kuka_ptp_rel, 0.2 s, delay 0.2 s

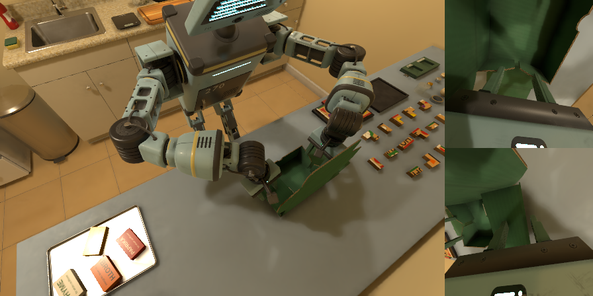R joints 125 35 -97 91 97 -66 52, 590 -121 959, 20 30 -93, 9 -96 -28, 47. L joints 122 23 -94 79 96 -90 -31, 571 118 941, -4 0 -100, -100 -6 4, 59. Torso joints 399. Base. Camera 747 -371 1584, -50 27 -82, 50 87 -2

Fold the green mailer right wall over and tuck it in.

R: PTP_REL {A1 1.15, A2 -2.74, A3 -3.77, A4 3.80, A5 -10.60, A6 -0.03, A7 9.62}
R: GRIP(55.7)
L: PTP_REL {A1 0.14, A2 -0.04, A3 0.06, A4 -0.03, A5 0.04, A6 -0.11, A7 0.01}
L: GRIP(60.2)
SET_torso({t1 -0.9})
